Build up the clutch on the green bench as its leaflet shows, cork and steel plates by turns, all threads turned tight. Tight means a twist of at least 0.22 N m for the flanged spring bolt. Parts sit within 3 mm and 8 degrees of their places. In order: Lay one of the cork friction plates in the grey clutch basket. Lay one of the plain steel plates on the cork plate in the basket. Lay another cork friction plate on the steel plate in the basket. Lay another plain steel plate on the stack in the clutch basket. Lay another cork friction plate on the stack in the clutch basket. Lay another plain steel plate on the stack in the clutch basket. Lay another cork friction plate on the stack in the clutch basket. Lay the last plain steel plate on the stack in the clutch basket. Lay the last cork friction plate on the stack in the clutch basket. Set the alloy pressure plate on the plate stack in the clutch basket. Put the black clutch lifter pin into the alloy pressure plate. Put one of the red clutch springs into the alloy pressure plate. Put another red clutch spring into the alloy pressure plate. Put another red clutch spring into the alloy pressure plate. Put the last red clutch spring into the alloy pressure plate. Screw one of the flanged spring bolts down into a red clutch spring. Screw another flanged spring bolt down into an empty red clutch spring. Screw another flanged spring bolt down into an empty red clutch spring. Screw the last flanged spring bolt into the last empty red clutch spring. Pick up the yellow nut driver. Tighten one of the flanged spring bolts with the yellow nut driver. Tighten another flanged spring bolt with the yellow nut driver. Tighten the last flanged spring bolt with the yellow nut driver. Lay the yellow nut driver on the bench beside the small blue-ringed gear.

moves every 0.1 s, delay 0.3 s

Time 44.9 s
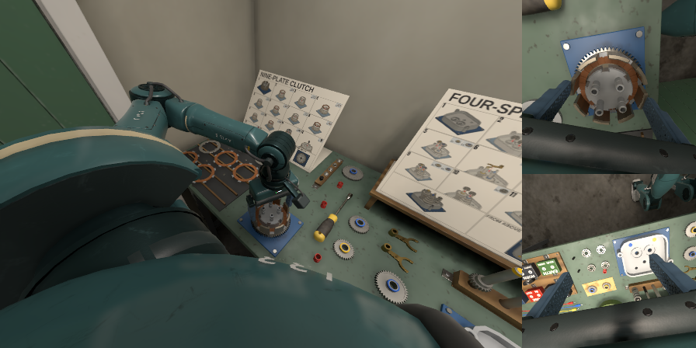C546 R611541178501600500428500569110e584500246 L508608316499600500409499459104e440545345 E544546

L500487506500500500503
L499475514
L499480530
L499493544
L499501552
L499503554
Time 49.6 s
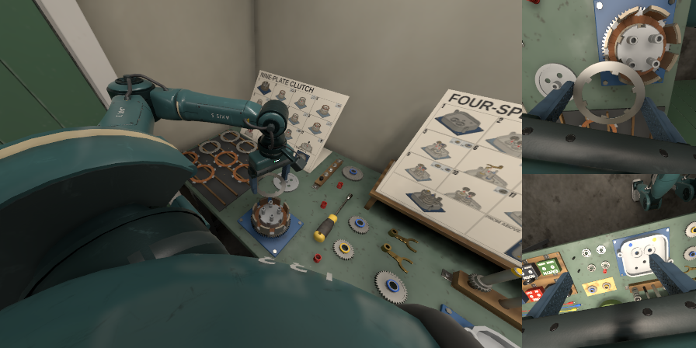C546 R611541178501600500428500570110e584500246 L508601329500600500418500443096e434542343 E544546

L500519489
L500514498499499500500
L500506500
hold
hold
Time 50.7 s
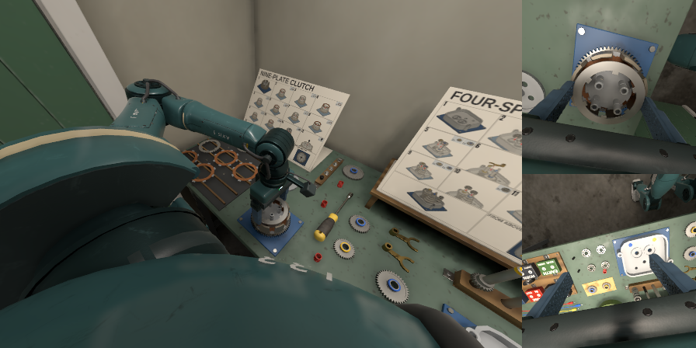C546 R611540178501600500428500569110e584499246 L508607316500600500431500427102e439544345 E544546

hold
L499487504500500500503
L496476510
L489480524
L483492537
L480500545
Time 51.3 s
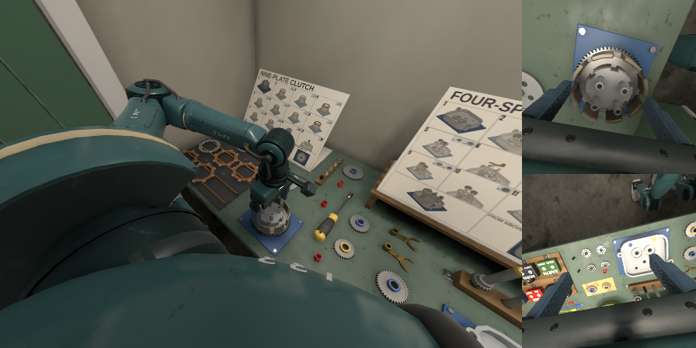C546 R611540178501600500428500569110e584499246 L508604317500600500431500427107e437542344 E544546

L480502546
L480506546
L481510545501500500500
L481516544e489497493
L481519542
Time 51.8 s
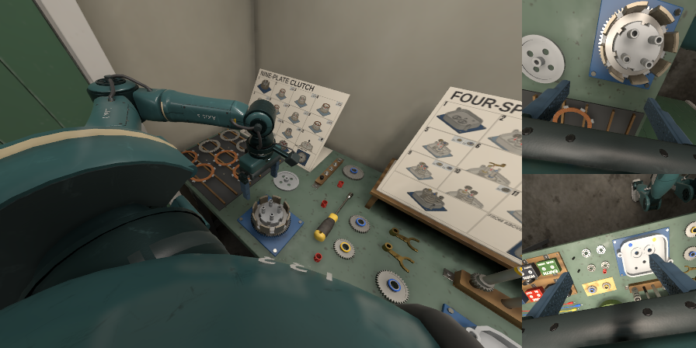C546 R611540178501600500428500569110e584499246 L499601337500600499431500427107e423540338 E544546

L482521541
L483522539
L486518532
L490513524
L495507513
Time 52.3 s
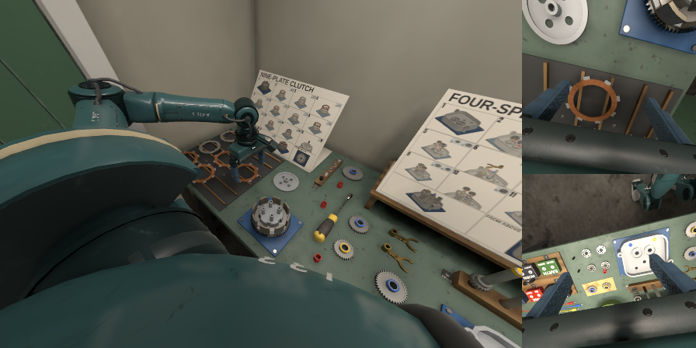C546 R611541178501600500428500570110e584500246 L489611360500600499431500427107e420541336 E544546

hold
hold
L500499499
L500501500
L500508499
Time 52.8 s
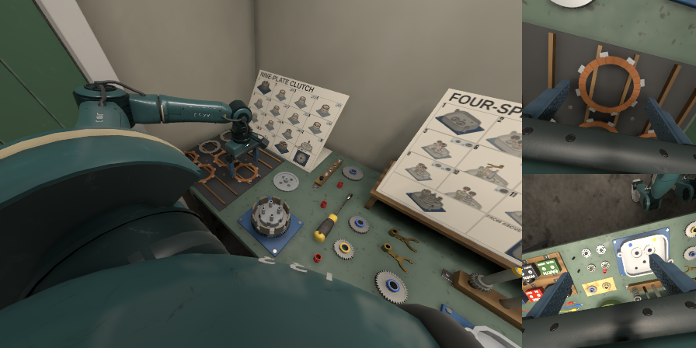C546 R611541178501600500428500569110e584500246 L485616368500600500431500427107e420542336 E544546

L500515499500501501500
L500516499
L500513499
L500507499
hold
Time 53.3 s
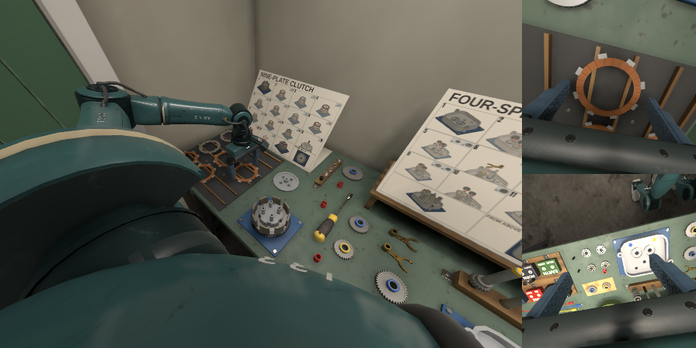C546 R611541178501600500428500569110e584500246 L485620368500600500431500428107e422543337 E544546

hold
L500500500500500500484
hold
hold
hold
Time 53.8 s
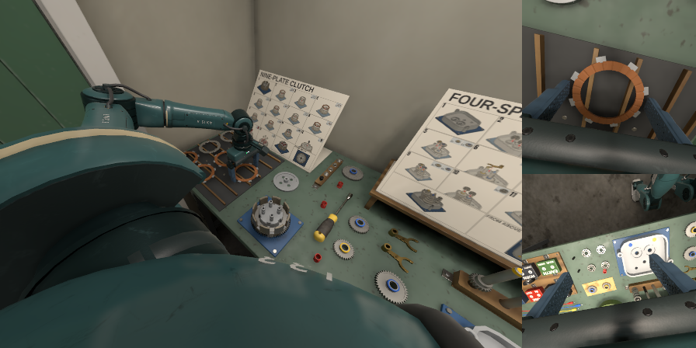C546 R611541178501600500428500569110e584500246 L485622368499600500431500428105e422544337 E544546

L500497500
L501483498500500500492
L503468493
L509463480
L515467467
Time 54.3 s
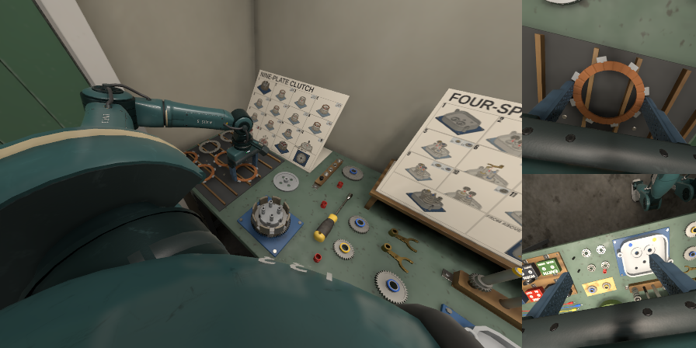C546 R611541178501600500428500569110e584500246 L486620367499600500431500428096e421543336 E544546

L519474458
L520480453500501500500
L521485451500505500500
L522489450499510500500e515497511
L523494449499515500500e521499513
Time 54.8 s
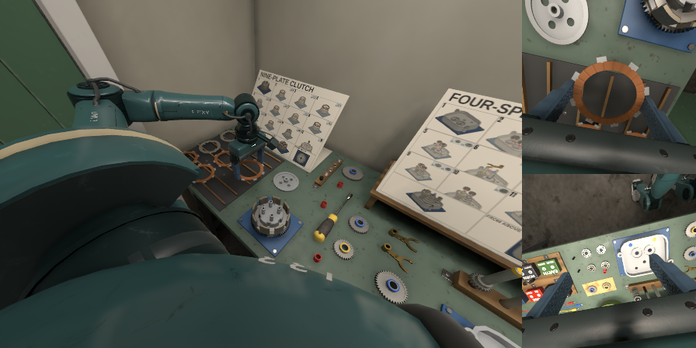C546 R611541178501600500428500570110e584500246 L493604350500600501430500428096e420541336 E544546

L523497449499518500500
L521501450499519500500
L519505455499519499500
L513514470499513499500
L506521487
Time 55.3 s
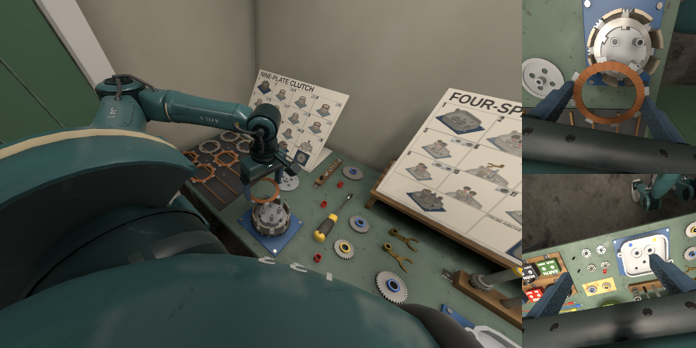C546 R611540178501600500428500569110e584500246 L505601324499600501414500449096e433541343 E544546

L501516497500501500500
hold
hold
hold
L501501501
